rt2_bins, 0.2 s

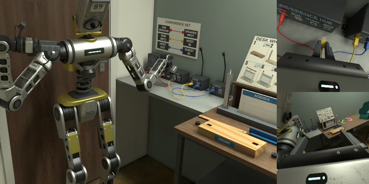R 265 -276 454, 30 95 -7, 95 -30 4, 110. L -20 725 58, -11 55 -83, 98 20 0, 14. Base. Camera 1496 -778 737, -74 58 -35, 61 80 3

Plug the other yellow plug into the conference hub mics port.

0 128 128 128 128 128 128 0 127 139 122 129 130 116 255 128 128 128
